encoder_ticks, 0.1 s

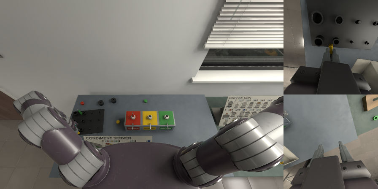R joints 65 19 47 108 2 5 -51, 178 -438 984, 1 -1 -100, -28 -96 0, 52. L joints 50 57 38 72 -1 14 -49, 308 484 851, -1 0 -100, 0 -100 0, 10. Torso joints 868. Base. Head 0 55. Camera 14 1 1734, 57 0 -82, 0 -100 0
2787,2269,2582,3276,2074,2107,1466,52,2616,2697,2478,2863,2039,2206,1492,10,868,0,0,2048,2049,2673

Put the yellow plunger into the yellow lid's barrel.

2787,2269,2582,3276,2074,2107,1466,52,2613,2653,2483,2895,2038,2213,1496,7,869,0,0,2048,2051,2674
